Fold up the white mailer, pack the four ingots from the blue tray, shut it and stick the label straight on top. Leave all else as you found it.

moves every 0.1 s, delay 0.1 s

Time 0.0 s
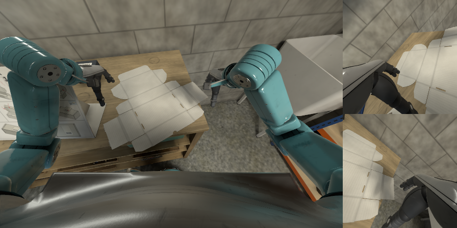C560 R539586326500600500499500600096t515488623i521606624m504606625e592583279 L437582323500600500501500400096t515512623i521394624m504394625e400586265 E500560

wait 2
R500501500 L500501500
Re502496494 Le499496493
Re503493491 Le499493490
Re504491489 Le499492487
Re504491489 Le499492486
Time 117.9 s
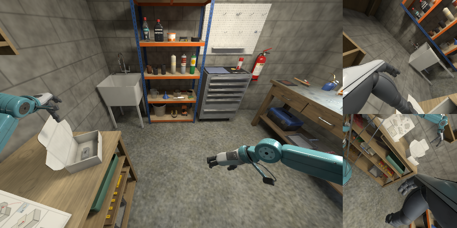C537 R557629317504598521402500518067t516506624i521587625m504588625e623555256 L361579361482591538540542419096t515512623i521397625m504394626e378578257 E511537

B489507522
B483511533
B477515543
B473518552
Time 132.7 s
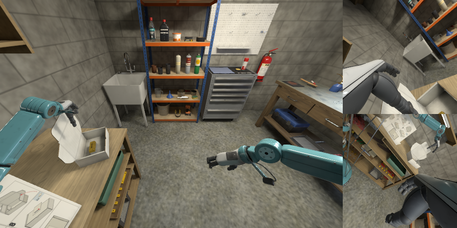C537 R557629317504598521402500518067t516506624i521587625m504588625e623555256 L368592369485594529539533414096t515512623i521395624m504394625e381579265 E511537

L502471500507500502500
L500490500
hold
hold
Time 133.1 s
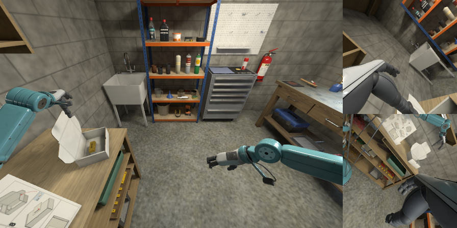C537 R557629317504598521402500518067t516506624i521587625m504588625e623555256 L369579369482591538538542418096t515512623i521395624m504394625e380577265 E511537

hold
hold
B499501503
B496503511
B491507522
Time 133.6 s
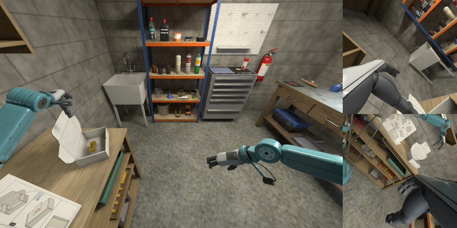C537 R557629317504598521402500518067t516506624i521587625m504588625e623555256 L369579369482591538538542418096t515512623i521395624m504394625e380577265 E511537

B486511533
B482514543
B478516553
B475518561
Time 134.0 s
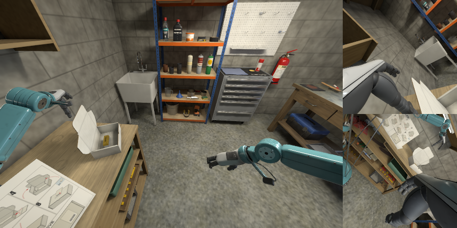C537 R557629317504598520402500518067t516506624i521587625m504588625e623555256 L369579369482591538538542418096t515512623i521395624m504394625e380577265 E511537

B473520567
B471521571
B469522575
B468523576
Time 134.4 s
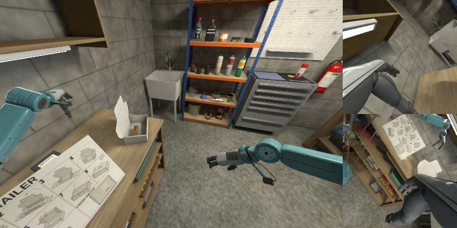C537 R557629317504598520402500518067t516506624i521587625m504588625e623555255 L369579369482591538538542418096t515512623i521395624m504394625e380577264 E511537

B468522575
B470521573
L501499500500500500500 B472520569
B474519563
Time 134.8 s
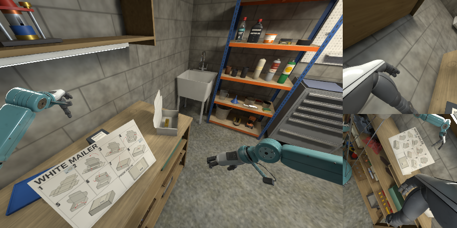C537 R557629317504598520402501518067t516506624i521587625m504588625e623555256 L369579369482591538538542418096t515512623i521395624m504394625e381577265 E512537

L501500500 B477517556
B481515548
B485512538
B489508527
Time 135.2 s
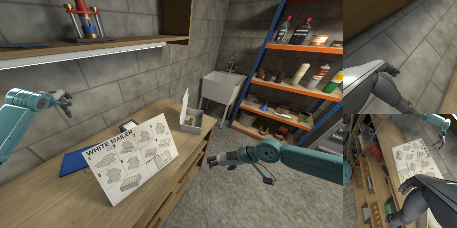C537 R557629317504598521402501518067t516506624i521587625m504588625e623555256 L369579369483591539538542418096t515512623i521395624m504394625e381577265 E512537

B494504516
hold
hold
hold
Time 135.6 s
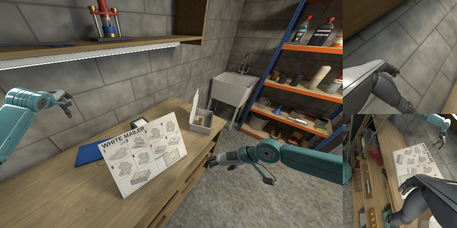C537 R557629317504598521402501518067t516506624i521587625m504588625e623555256 L369579369483591539538542418096t515512623i521395624m504394625e380577265 E512537

hold
hold
L505520500496500498500
L511541501493500496500
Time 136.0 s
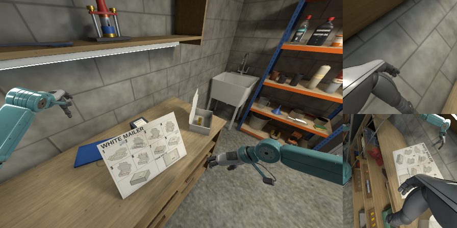C537 R557629317504598521402500518067t516506624i521587625m504588625e623555256 L369579369482591538538542418096t515512623i521395624m504394625e380577265 E512537

L513551501491500495500
L512550500491501495500
L512549500491501495500
L512549500491500495500
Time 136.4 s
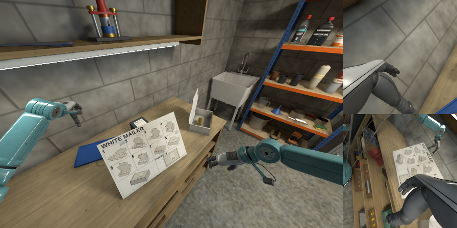C537 R557629317504598521402500518067t516506624i521587625m504588625e623555256 L374598369489596527540530413096t515512623i521395624m504394625e384582265 E511537

L512549500491500495500
L512549500491501495500
L512549500491501496500
L512549501492500496500
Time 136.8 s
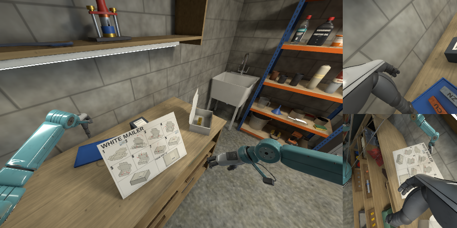C537 R557629317504598521402500518067t516506624i521587625m504588625e623555256 L379620368496599514541514410096t515512623i521395624m504394625e389587267 E511537

L511550501493500496500
L509550500494500496500
L506550499496500498500
L503547500498500499500
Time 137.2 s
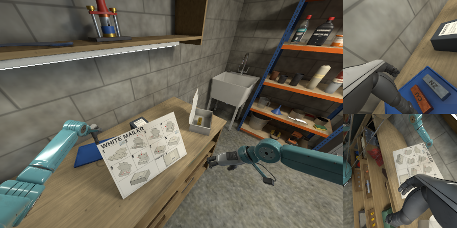C537 R557629317504598521402500518067t516506624i521587625m504588625e623555256 L384641368503600503541502409096t515512623i521395624m504394625e396592272 E511537

L501530500
hold
hold
hold
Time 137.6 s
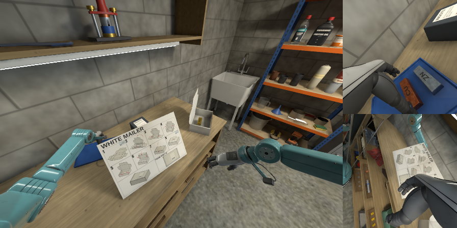C537 R557629317504598521402500518067t516506624i521587625m504588625e623555256 L385654368504600501541500409096t515512623i521395624m504394625e401594274 E511537

L499508500t500493501i500505501m500505500
L499516501t500488501i500511501m500511500
L500517501t500487501i500512501m500512500
L500513501t500490501i500511500m500512500
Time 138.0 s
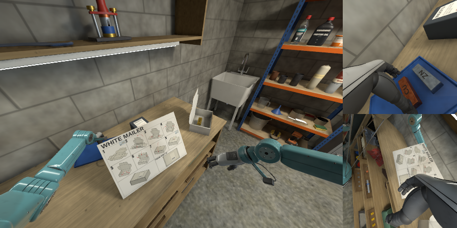C537 R557629317504598521402500518067t516506624i521587625m504588625e623555256 L385657368504600501541500409092t515507624i521401626m504399625e402595275 E511537

L500509500t500498501i500504500m500505500
L500506500t500506500i500499500m500505500
Lt499500500i500503500m500501500
Lt500486503i500511501m500506500
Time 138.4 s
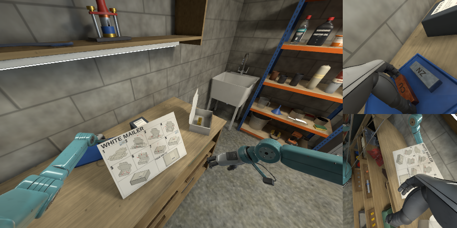C537 R557629317504598521402500518067t516506624i521587625m504588625e623555256 L385661369504600502541500409081t515504625i521408626m504408625e403595276 E511537

Lt501471503i500519500m500509499
Lt501470502i499520500m500511499
Li499520499
Lt501473501m500512499
L500501501
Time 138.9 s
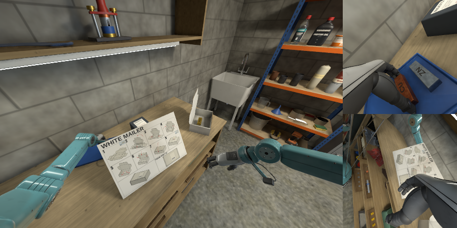C537 R557629317504598521402500518067t516506624i521587625m504588625e623555256 L385661369503600502541500409077t515501626i521409626m504409625e404595276 E511537

Li500520499
hold
L501501500
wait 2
L500478500500500500500
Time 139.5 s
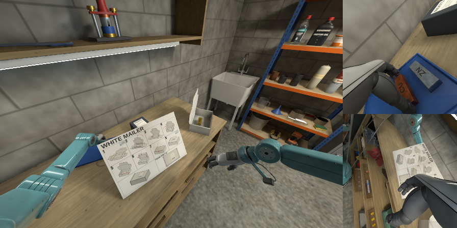C537 R557629317504598521402500518067t516506624i521587625m504588625e623555256 L385661369503600502541500409077t515502626i521410626m504410625e404595276 E511537

L499455500501500501500
L495440501504500502500
L494439498506500503500
L493439498508500504500
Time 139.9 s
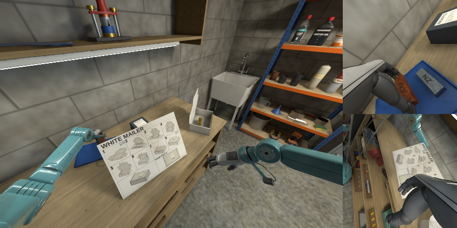C537 R557629317504598521402500518067t516506624i521587625m504588625e623555256 L384647368502600504541503409077t515502626i521411626m504410625e398594272 E512537

L492441499509501504500e478487487
L491442499509501504500e480485489
L491442498509500505500e483486491
L492442498509500505500e485486493
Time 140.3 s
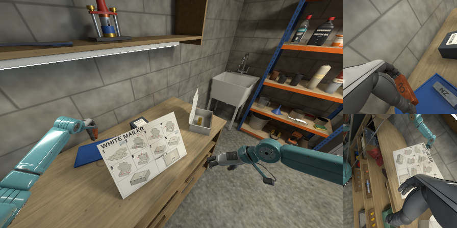C537 R557629317504598520402500518067t516506624i521587625m504588625e623555255 L381623368496599516540516410077t515502626i521411626m504410625e390589266 E511537

L492443498509500505500e486486495
L492443498509500504500e487485497
L492444497508500504500
L492444498508500505500
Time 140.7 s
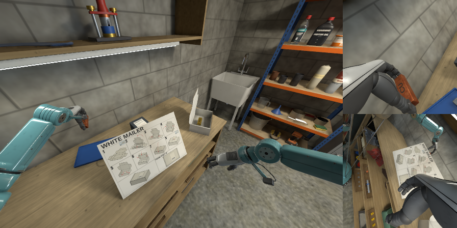C537 R557629317504598520402500518067t516506624i521587625m504588625e623555256 L377599368489595529539531413077t515502626i521411626m504410625e384583263 E511537

L493448498508500505500
L496467499m501509499
L499487499502500501500
hold
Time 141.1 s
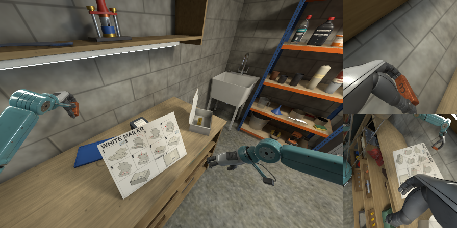C537 R557629317504598521402500518067t516506624i521587625m504588625e623555256 L374580367483591538536542417077t515502626i521411626m504411625e380578263 E511537

hold
B501499499
B503497494
B507493484
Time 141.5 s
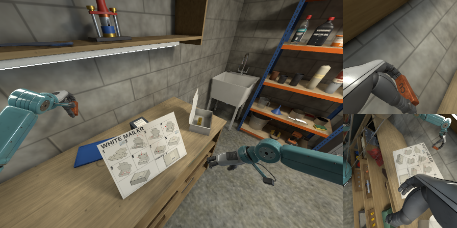C537 R557629317504598521402501518067t516506624i521587625m504588625e623555256 L374579367483591539536542417077t515502626i522411626m504411625e381578263 E512537

B512489472
B517484461
B522479451
B525475443
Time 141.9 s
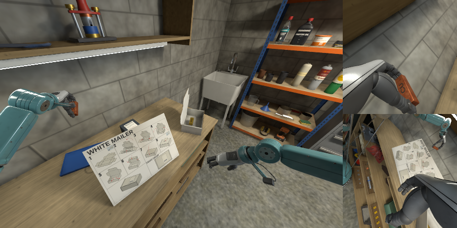C537 R557629317504598521402501518067t516506624i521587625m504588625e623555256 L374580367483591539536542417077t515502626i522411626m504411625e381578263 E512537

B528472436
L501498499 B530470430
B531468426
B531467425
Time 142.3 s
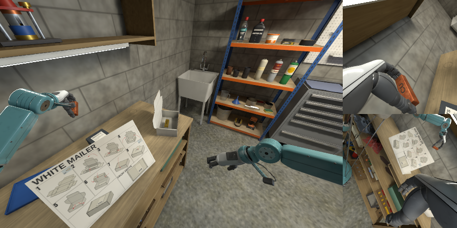C537 R557629317504598521402501518067t516506624i521587625m504588625e623555255 L374580367483591539536542417077t515502626i522411626m504411625e381578263 E512537

B532467425
B531468426
B530470429
B528472434
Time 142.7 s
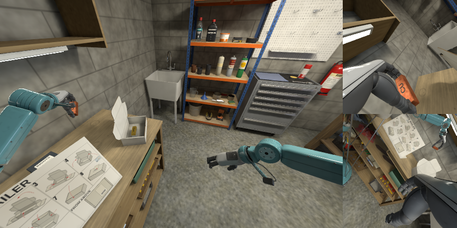C537 R557629317504598521402500518067t516506624i521587625m504588625e623555255 L374580367483591538536542417077t515502626i522411626m504411625e380578263 E511537

B525475441
B521478450
Lt502472501 B518483459
B514487469
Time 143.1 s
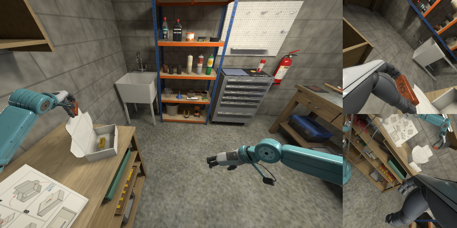C537 R557629317504598520402500518067t516506624i521587625m504588625e623555255 L374580367483591538536542417077t515502626i522411626m504411625e380578263 E511537

B509492480
hold
hold
hold
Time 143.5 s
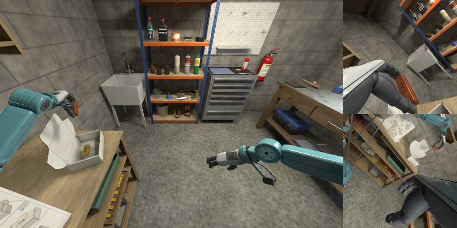C537 R557629317504598520402500518067t516506624i521587625m504588625e622555255 L374580367483591538536542417077t516502626i522411626m504411625e380578263 E511537

hold
hold
hold
hold
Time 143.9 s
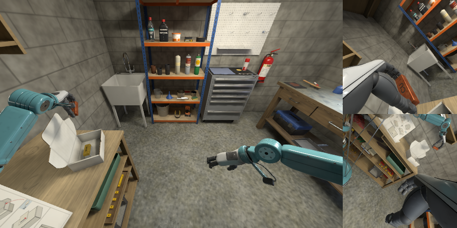C537 R557629317504598520402500518067t516506624i521587625m504588625e623555255 L374580367483591539536542417077t516502626i522411626m504411625e380578263 E512537

hold
L499520499496500498500
L498542499492500495500
L497553499490500494500
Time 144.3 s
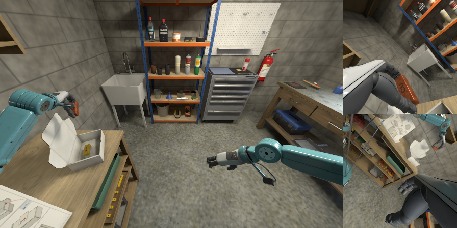C537 R557629317504598521402500518067t516506624i521587625m504588625e623555256 L374583367484592537537540416077t516502626i522411626m504411625e381579263 E512537

L497550500490500494500
L498551499489500494500
L497550499490500494500
L497550499490500494500
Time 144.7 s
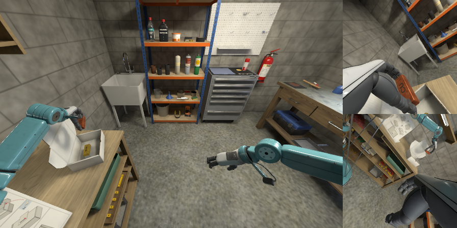C537 R557629317504598521402500518067t516506624i521587625m504588625e623555256 L373606366493597522540523411076t516502626i522411626m504411625e384583263 E512537

L497550500490501494500t500473501
L497551500491501495500
L497551499492500495500
L499550499495499497500
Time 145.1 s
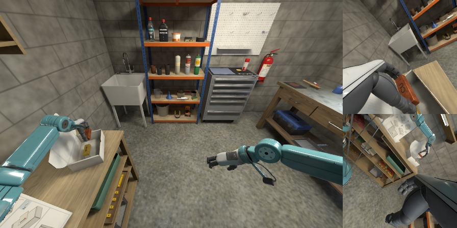C537 R557629317504598521402501518067t516506624i521587625m504588625e623555256 L372628366502600508540506409077t516502626i522411626m504411625e388586267 E512537

L499550500497500499500
L500550499
L500546500500500500500
L500532500
